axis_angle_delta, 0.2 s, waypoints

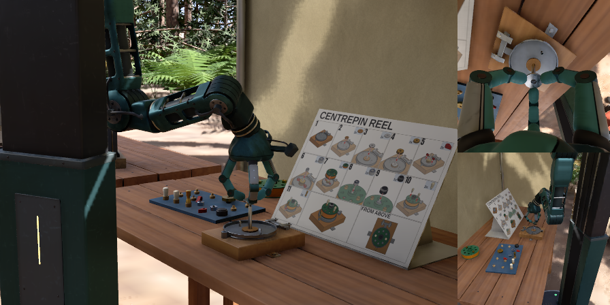R 103 -339 99, 0 0 -100, -88 48 0, 25, tips 0 -21 136, 18 11 137, -17 10 137. Base. Camera -1225 -934 477, 88 43 -18, 44 -90 1

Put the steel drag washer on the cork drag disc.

position: 0.0 0.0 -2.3; rotation: -0.90 0.33 0.29 0.1; gripper: 1.0; thumb: 0.0 0.6 -0.4; index: -1.1 -0.7 -0.8; middle: 1.1 -0.6 -0.8
base: 0.0 0.0 0.0
